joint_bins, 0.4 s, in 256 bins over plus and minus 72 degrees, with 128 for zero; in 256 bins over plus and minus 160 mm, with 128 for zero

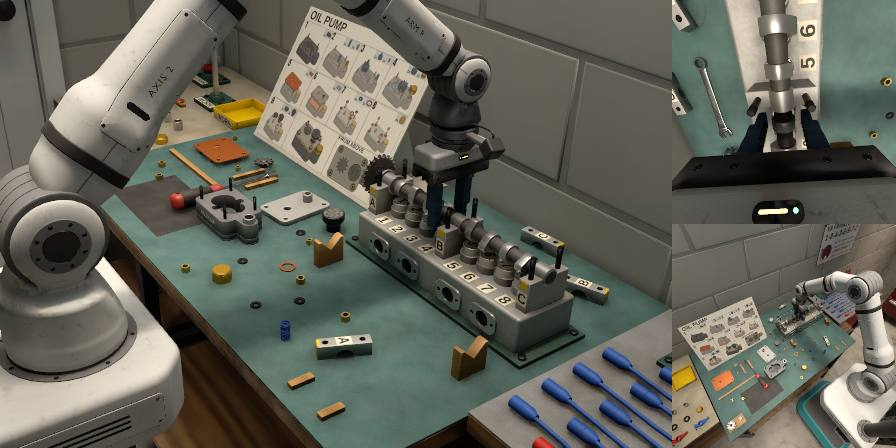R joints 3 37 93 -1 50 -93, 637 -37 112, -1 -1 -100, -100 -1 1, 42. Torso joints 483. Base. Camera -135 -857 709, 50 72 -48, 83 -56 1

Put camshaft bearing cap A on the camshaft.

128 121 127 128 136 128 97 128 128 128 128
